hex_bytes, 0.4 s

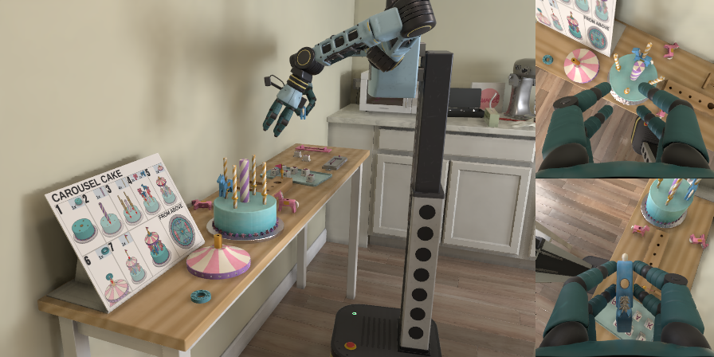R 132 310 1899, 1 81 -59, -100 0 -2, 17, tips 19 -16 131, 19 17 131, -19 15 130, -19 -15 130. L 11 288 1458, -50 87 -1, -3 0 100, 34, tips 19 25 131, 19 -25 131, -19 -25 131, -19 25 131. Base. Camera 1483, 0 29 96, 100 0 0

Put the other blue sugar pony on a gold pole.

808802806800800800F998008008008008008008008008008008008008007F6804800800800B1380080080080080080080080080080080080082ECB171F
